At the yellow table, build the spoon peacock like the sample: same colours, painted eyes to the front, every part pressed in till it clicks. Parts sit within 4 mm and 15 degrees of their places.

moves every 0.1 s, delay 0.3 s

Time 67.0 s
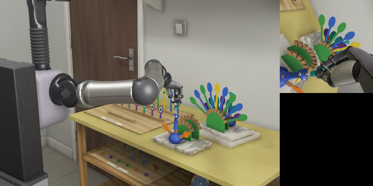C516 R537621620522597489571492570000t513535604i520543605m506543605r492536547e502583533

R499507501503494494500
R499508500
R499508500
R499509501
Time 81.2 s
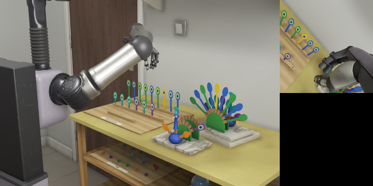C516 R511593674498600501573501568014t513526605i520552605m505553605r492534555e499555583

hold
R499504501
R500523502500500499500
R500549502
R499565500
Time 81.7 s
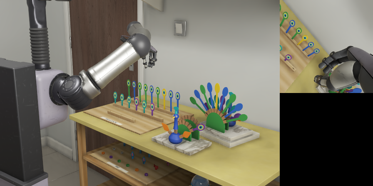C516 R509592677499600499573501568014t513526605i520552605m505553605r492534555e497555585

R498556498e506510500
R497534498e503505500
R497514498e500501499
hold
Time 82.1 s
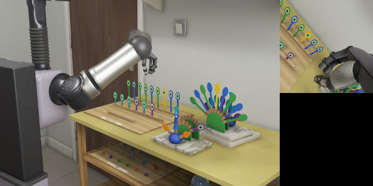C516 R510603677500600499573501568014t513526605i520552605m505553605r492534555e499557586

hold
hold
R504503496
R508506491
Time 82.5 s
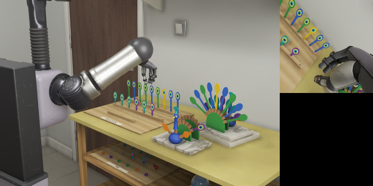C516 R509612677500600499573501568014t513526605i520552605m505553605r492534555e500558585

R514513484
R517518481500500501500
R515521486
R511523494
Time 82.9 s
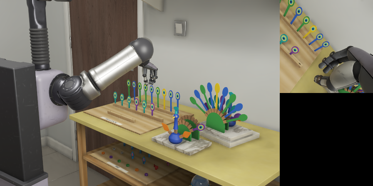C516 R511613675500600499573501568014t513526605i520552605m505553605r492534555e500559584

R501524507
R493527516
R485529520e498509525
R481532517e498510524
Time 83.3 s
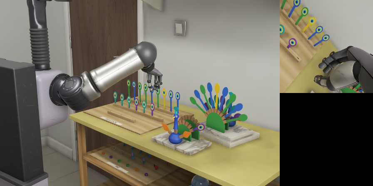C516 R515618671499600499573501568014t513526605i520552605m505553605r492534555e503561580

R482530510e500510517
R486527503
R491517499
R495509499
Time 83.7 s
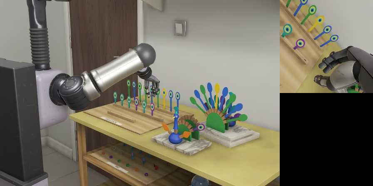C516 R512629676499600499573502568014t513526605i520552605m505553605r492534555e502564587

hold
hold
hold
B501501500
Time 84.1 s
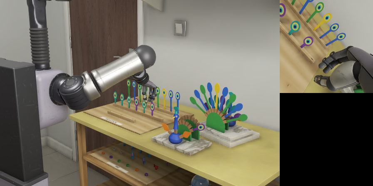C516 R509635677499600499573501568014t513526605i520552605m505553605r492534555e503566589

B506506500
B516516500
R498500502 B528527500
B538535500
B542539501
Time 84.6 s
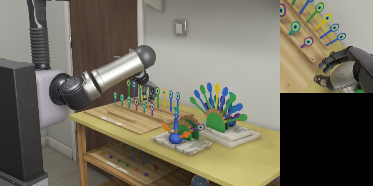C516 R509635677499600499573501568014t513526605i520552605m505553605r492534555e502566591

B541539501
B536535500
B528527500
B517516500
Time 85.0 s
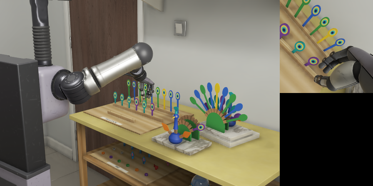C516 R507635697499600499573501568014t513526605i520552605m505553605r492534555e500566610

hold
hold
hold
hold
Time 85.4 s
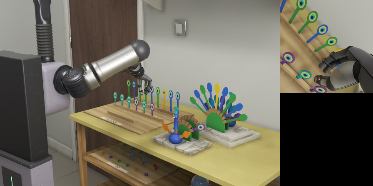C516 R505635713499600499573502568014t513526605i520552605m505553605r492534555e498566626

hold
hold
hold
hold
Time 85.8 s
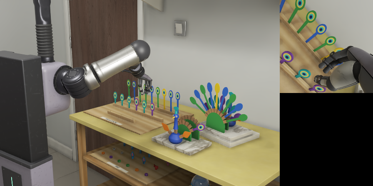C516 R505635712499600499573501568014t513526605i520552605m505553605r492534555e498566626

R499507501
R499516503
R499527504
R499533504500500499500
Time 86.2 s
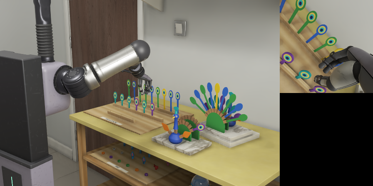C516 R505635713499600499573502568014t513526605i520552605m505553605r492534555e498566626

R499532503
R499528502t500505500i500497500m500496500
R499520500i500496500
R499514500t500505500i500496500m500496500
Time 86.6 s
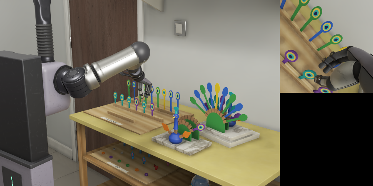C516 R505642714499600499573502568014t513526605i520552605m505553605r492534555e498568629

R499509500t500505500i500496500m500495500
R499507500t500505500i500496500
R499505500t500505500i500495500m500495500
Rt500501500i500495500m500497500
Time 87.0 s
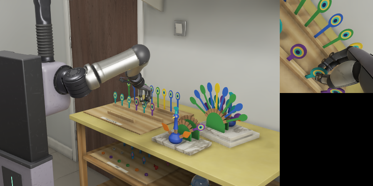C516 R505649715499600499573501568006t513530605i520549605m505549605r492534555e498571631

R498496500t501515493i498494497m500494496r500500499e502502497
R498489499t504530484i496488494m499488492r500500497e502499495
R499483498t506540473i495483490m498483488e502495492
R499480496501500500500t506537475i496482490
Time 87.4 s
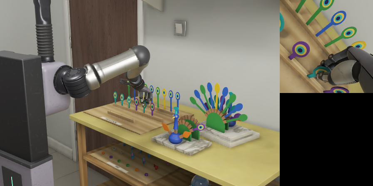C516 R505651715499600499573501568000t513533605i521545606m505545606r492534555e498572632

R501478488502500501500i496481490m497482489r500500498
R502477479504500503500t506536476r500500498
R506473465505500504500r500500498
R510470455507500505500
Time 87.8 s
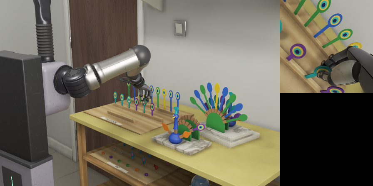C516 R505648714499600499573501568000t513536604i519545605m506545605r492534553e499572630

R515466447508501506500m498482488r500500498
R518465444509501507500
R522466442509501507500
R525468442509500507500r500501498e498533415
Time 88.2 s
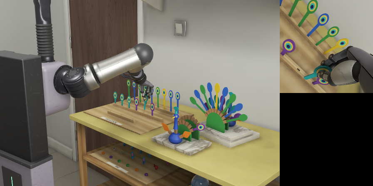C516 R507640706496600504573500568000t513536604i520545605m505545605r492534551e502568617

R528471441509500507500
R530473441510500507500
R533476442510500507500
R534479442510500507500r500501499
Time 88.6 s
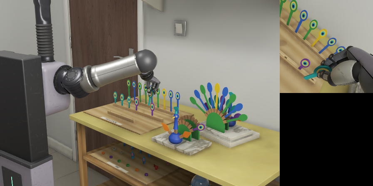C516 R513630690490599513574498567000t513536604i520545605m506545605r492534549e503572591

R537482442509500507500
R539486442509500507500
R540490442509500507500
R541494442509501507500
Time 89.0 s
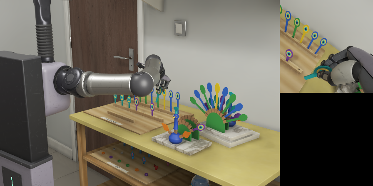C516 R524621670482595525574496567000t513536604i520545605m506545605r492535547e499590569

R541499442509501507500
R542504442509501506500
R541510442509500506500
R540515443509500506500e493507495
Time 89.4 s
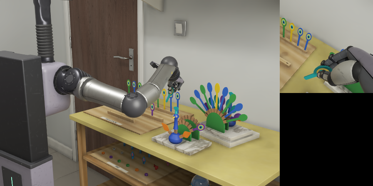C516 R536617652474590535575495566000t513536604i520545605m506545605r492536547e492605561

R538520445509500506500e496502497
R535525447509501506500
R530527454508501505500
R523528461506501504500
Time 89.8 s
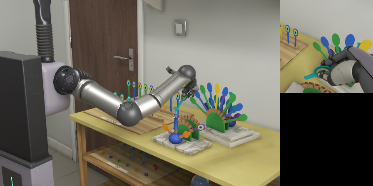C516 R549619633468584544575494565000t513536604i520545605m506545605r492536547e489611559

R516525472504500503500e503495502
R510521481503500502500e503494501
R505514489
hold
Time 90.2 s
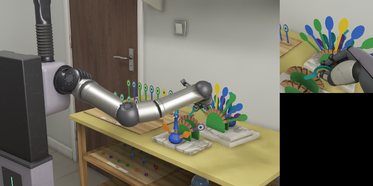C516 R559627618463577552576493564000t513536604i520545605m506545605r492536547e489611559

hold
hold
hold
R499499501
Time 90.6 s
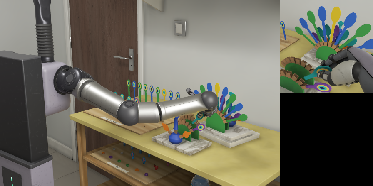C516 R562633613462575554576492564000t513536604i520545605m506545605r492536547e489610559

hold
R499499502
hold
R499499502
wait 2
R497502503499498499500
R495504504498496499500
R495506505498496499500
R495505505498497499500
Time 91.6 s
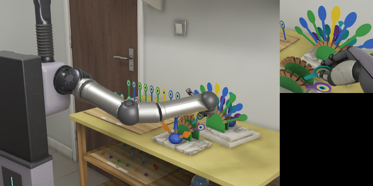C516 R562633613462575554576492564000t513536604i520545605m506545605r492536547e489610559

R495506505
R494507506
R493509506
R493509507
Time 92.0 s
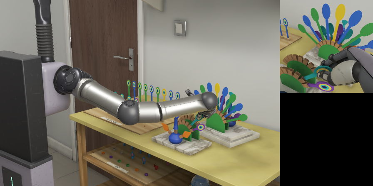C516 R561635614461576552574493567000t513536604i520545605m506545605r492536547e490610559

R493510507
R493509507
R494507505
R495506504
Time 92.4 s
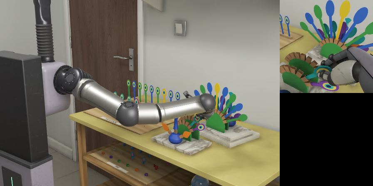C516 R559637616461577551574493567000t513536604i520545605m506545605r492536547e489611559

R498501502t507535477r500501500
R501497499
R501496499
hold
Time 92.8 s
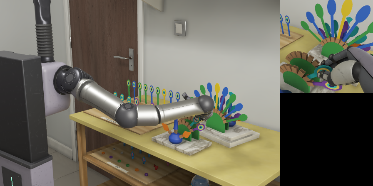C516 R559638617462577552574492567000t512536604i520545605m506545604r492536547e488612558

hold
hold
R499498501t505528484i497486493m498486492
Rt501510496i499495498m499495498
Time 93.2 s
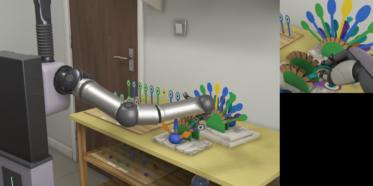C516 R559638616461577551574493567000t513536604i520545605m506545604r492537547e488611558

Rt500499500i501501500m500501500
R500497500t500498500i503502500m500502500
R502490498t500497500i501503500m500503500
R503482496t501497500i501504500m500504500
R504477495t501493500i501506500m500506500r500499504
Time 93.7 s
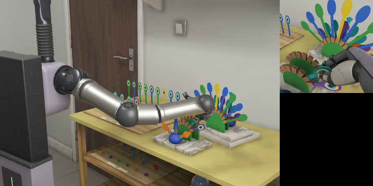C516 R559638616461577551574493567000t512534604i518546605m505546605r492537547e488611558

R502475498t500494500i501504500m500504500r500497505
R497475507499500499500t500496500r500498506
R490474518497500498500i500501500r500499505
R480472532495500497500
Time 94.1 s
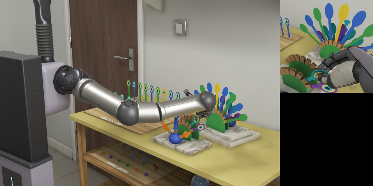C516 R560634615461577551574493567008t513530604i520550605m506550605r492536547e489610559

R472471544494500496500r500500502
R466474553493500494500e498500498
R461479559492500493500r500500501
R458487562491500493500
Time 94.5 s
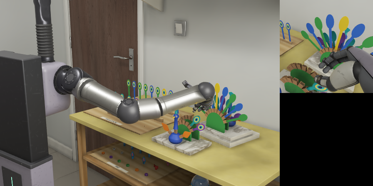C516 R559627618462578550574493567014t513526604i520552605m506552605r492534554e489608558

R457494564491500493500
R456502564491500493500
R456507564491500493500
R456511564491500493500
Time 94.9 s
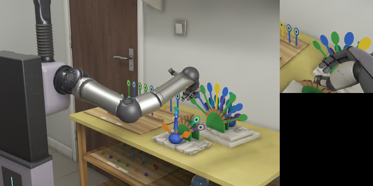C516 R547619636468585542573494568014t513526604i520553605m506552605r492534555e489607558

R456513564492500493500
R457514564492500494500
R457514563492500494500
R457513564492500494500
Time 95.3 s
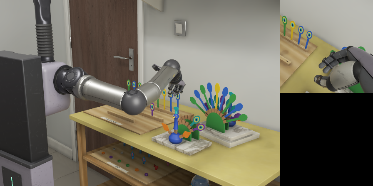C516 R536620653474590534573496568014t513526604i520553605m506552605r492534555e494600562

R457513564492500494500
R458512565492500494500
R458511565492501494500
R459510565493501494500
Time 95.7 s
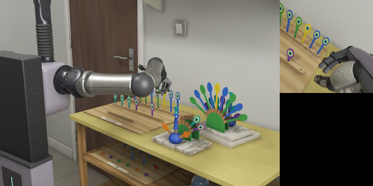C516 R522625676481595524573498569014t513526604i520553605m506552605r492534555e501586574

R458509565493500494500e492474586
R459508566493500494500e485482585
R458508566493500494500e479490584
R459509566493500494500
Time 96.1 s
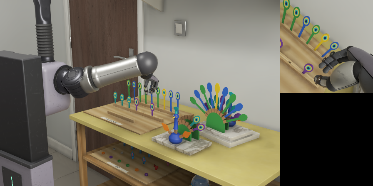C516 R509629696487598515573499568014t513526604i520553605m506552605r492534555e504571599

R459510565493500495500
R461514560494500495500
R465518553495500496500
R474522540497500497500
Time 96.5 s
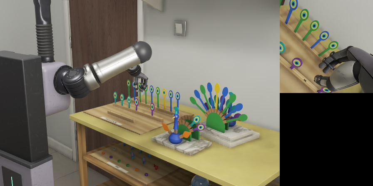C516 R497632716494600507573500568014t513526604i520553605m506552605r492534555e499567626

R483522526498500498500e482518531
R491517513
hold
hold
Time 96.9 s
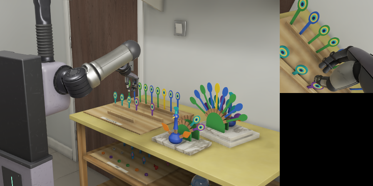C516 R487638733498600500573502568014t513526604i520553605m506552605r492534555e488569647

hold
R499499500
hold
hold
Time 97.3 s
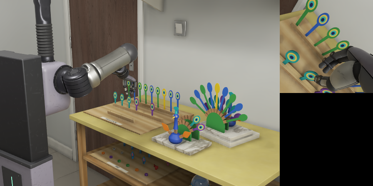C516 R485642737499600499573501568014t513526604i520553605m506552605r492534555e485573651

R499507499
R499514499
R499520499
R499520499t500504500i500497500m500496500
R499516499i500496500m500495500
R499512499t500504500i500496500
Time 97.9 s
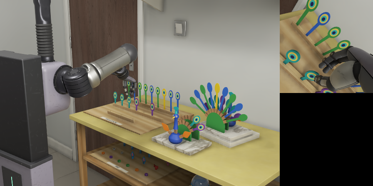C516 R485644737499600499573501568014t513526604i520553605m506552605r492534555e485574651

R499508499t500504500i500496500m500495500
R499506500t500504500i500496500m500495500
R499505500t500504500i500495500m500495500
Rt500504500i500495500
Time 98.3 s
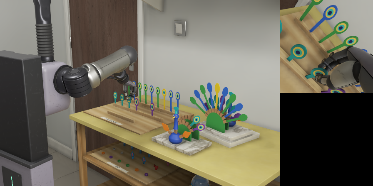C516 R485649737499600499573501568008t513529604i520550605m506549605r492534555e485576653

R499497499t500507498i499497499m499497498
R499489499t502522490i497491496m498490494r500500498
R499481498t505535478i496485491m498484489e503493494
R500475495t506537475i496482490m499482488r500500497
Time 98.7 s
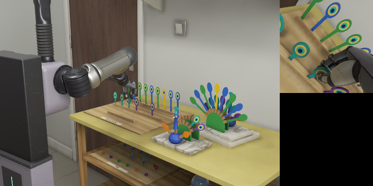C516 R485651737499600499573501568000t513532605i520546606m506544606r492534555e485577653

R501471485501500500500t506535476i496481489m500481487
R502467473502500500500t505534477i497480489r500500498
R506466459503500501500i496479489m498481488r500500498
R511466448504500502500t503533478r500500498
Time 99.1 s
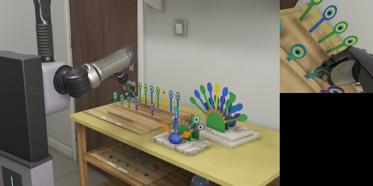C516 R485648736499600499573501568000t513536604i518545605m504543605r492534553e486575652

R517466441505500503500e530479434
R521468438505500503500r500500498e529486427
R525469438505500503500e526494423
R528471439505500503500e521501420
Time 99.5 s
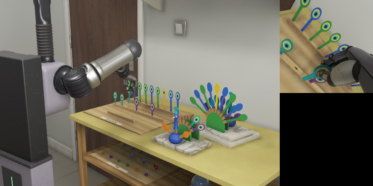C516 R487637726498600502573500568000t515536604i520546605m505543605r492534551e491567641

R532473440505500503500r500501498e516508419
R535475441505500503500e512518418
R538477442505500503500
R539480443505500503500
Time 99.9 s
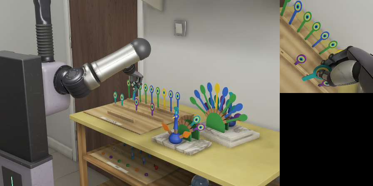C516 R494627707495600508573498568000t515536604i520546605m505543605r492534549e500563617

R541482444505500503500t502533478r500501499
R542485444505500503500
R544488444505500503500
R545491444504500503500
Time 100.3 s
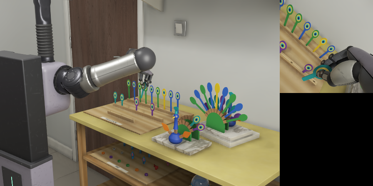C516 R506620689492599514573496568000t515536604i520546605m505543605r492535547e503570591

R545494443504500502500
R545497443504500502500
R544501443504500502500
R544505443504500502500
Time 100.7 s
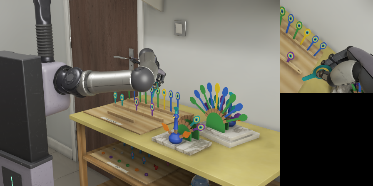C516 R520616671488597520574495567000t514536604i520546605m505543605r492536546e500586572

R543508442504500502500
R542511442504500502500
R540515442504500502500t501533478m498482488
R537518443504500502500
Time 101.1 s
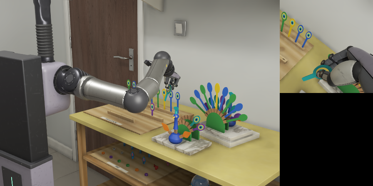C516 R534615653486596525574493567000t514536604i520546605m505543605r492536546e494602562

R532520449503500502500
R525520456
R518518467502500501500
R512516476
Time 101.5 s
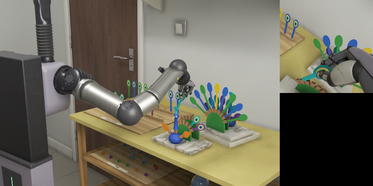C516 R547619635484594530574492567000t514536604i520545605m505543605r492536546e489611559

R507511486
R503505493
hold
hold
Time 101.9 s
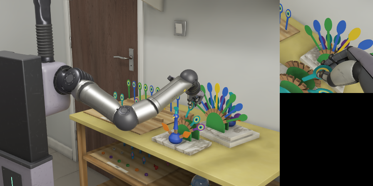C516 R554626622482593532574491567000t514536604i520545605m505543605r492536546e486615557

hold
R499501501501496496500
R498503502502492493500t500533479
R498504502504488490500
R497504502504487490500
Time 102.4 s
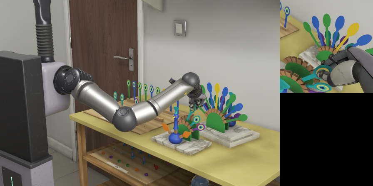C516 R555627620482593532574491567000t514536604i520545605m505543605r492536546e486615557

R498505502503490492500
R497506502
R497507503
R497508503
